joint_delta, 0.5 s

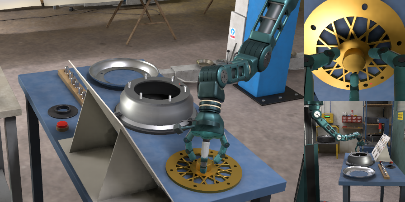R joints -73 38 62 19 -65 151, 218 549 33, 0 -1 -100, 16 -99 1, 61, tips 0 -39 152, 33 19 152, -33 19 152. Torso joints 745. Base. Camera -1 1769 813, 27 -86 -44, -95 -32 4

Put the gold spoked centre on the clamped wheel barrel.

R500498487502515495493t500505500i495498500m504497500 B500500500
